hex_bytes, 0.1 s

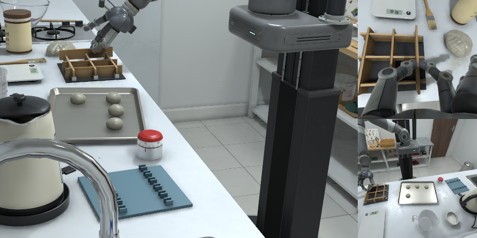R -273 577 2051, -65 75 -10, -25 -9 96, 1, tips 0 -12 176, 30 125 157, 0 12 177, -30 125 157. Camera 643, 2 38 93, 100 -4 0

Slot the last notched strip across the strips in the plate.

7EB7FA816800800800FFF800800800800800800800800800800800800
